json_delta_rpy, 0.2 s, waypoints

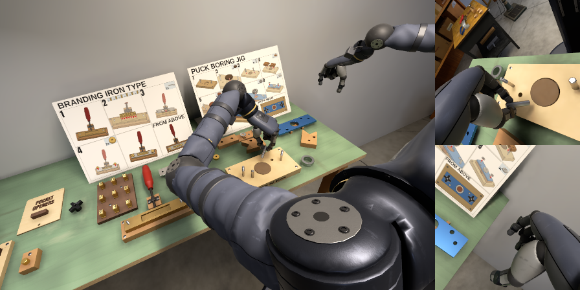R 537 -400 1032, 0 0 -100, 100 5 0, 47, tips 15 5 124, 15 89 126, 6 44 74, -10 40 66, -22 39 60. L 459 -24 949, 1 -4 -100, 78 63 -2, 0, tips 14 -38 124, 16 -57 125, 7 -45 63, -10 -42 56, -22 -42 51. Base. Camera 45 340 1454, 68 -30 -67, -48 -88 -9

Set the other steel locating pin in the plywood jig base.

{"right": {"position": {"x": 0.0, "y": -0.1, "z": 0.0}, "grip": 0.48, "thumb": {"thumb_x": -0.8, "thumb_y": -0.1, "thumb_z": 0.3}, "index": {"index_x": 0.1, "index_y": 0.4, "index_z": 0.2}, "middle": {"middle_x": 0.0, "middle_y": 0.0, "middle_z": 0.1}, "ring": {"ring_x": 0.0, "ring_y": 0.0, "ring_z": -0.1}, "little": {"little_x": -0.2, "little_y": 0.0, "little_z": -0.3}}, "left": {"position": {"x": -5.1, "y": -2.2, "z": 3.0}, "rotation": {"roll": -5.1, "pitch": -3.7, "yaw": -6.8}, "grip": 0.01, "thumb": {"thumb_x": 2.7, "thumb_y": -18.4, "thumb_z": -7.0}, "index": {"index_x": 3.2, "index_y": 18.9, "index_z": -7.8}, "middle": {"middle_x": 0.0, "middle_y": 0.0, "middle_z": -0.2}, "ring": {"ring_x": -0.1, "ring_y": -0.2, "ring_z": -0.1}, "little": {"little_x": 0.6, "little_y": 0.8, "little_z": 0.5}}, "base": {"forward": 0.1, "left": 0.0, "turn_left": 0.0}}
